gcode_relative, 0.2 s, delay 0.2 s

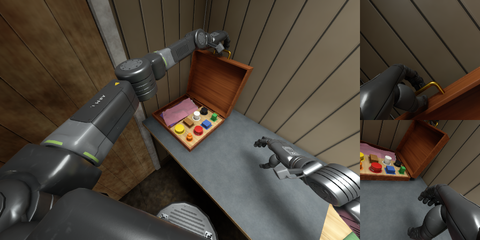R 392 -209 953, 19 19 -96, 94 24 24, 66, tips 15 6 124, 21 87 125, 4 87 125, -13 88 122, -27 90 109. L 801 30 1175, 56 -31 -77, -67 38 -64, 14, tips 15 -32 124, 24 -62 125, 6 -62 125, -9 -40 66, -21 -39 60. Base. Head 18 48. Camera 73 23 1431, 63 21 -75, 31 -95 -1

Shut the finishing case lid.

T1 G91 G1 X0.0 Y0.0 Z0.0 A0.0 B0.0 C0.0 S66.1
T2 G91 G1 X0.0 Y-0.3 Z0.0 A0.0 B0.0 C0.0 S12.3
T2 M100 (thumb) 0.1 1.9 0.1
T2 M100 (index) 0.7 1.2 -0.5
T2 M100 (middle) 0.0 -0.3 1.0
